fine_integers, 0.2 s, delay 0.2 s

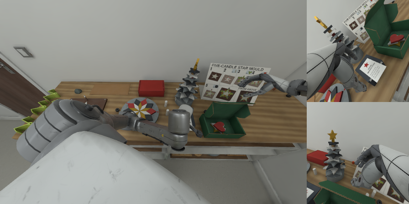R 714 -117 312, -13 53 -84, 78 58 24, 46, tips 14 20 134, 25 82 136, 6 82 136, -12 82 131. L 454 69 177, 14 1 -99, -99 -8 -14, 58, tips 10 -1 134, 17 -102 136, 7 -47 80, -11 -44 71. Base. Head 36 51. Camera 118 43 695, 51 37 -78, 59 -81 0
71404,-11730,31213,-11418,-24637,-6286,4560,1355,2004,13422,2450,8167,13574,612,8201,13551,-1183,8213,13096,45409,6936,17713,-22298,20536,-1462,5781,1039,-58,13405,1668,-10191,13560,693,-4726,8037,-1068,-4360,7123,0,0,0,6255,8930

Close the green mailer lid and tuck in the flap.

71235,-11626,31272,-11426,-24664,-6287,4569,1380,1978,13425,2447,8170,13571,609,8204,13548,-1180,8215,13093,45214,6990,17759,-22301,20522,-1465,5761,1094,-79,13399,1671,-10193,13558,618,-4726,8034,-1067,-4360,7131,5,4,-3,6256,8907
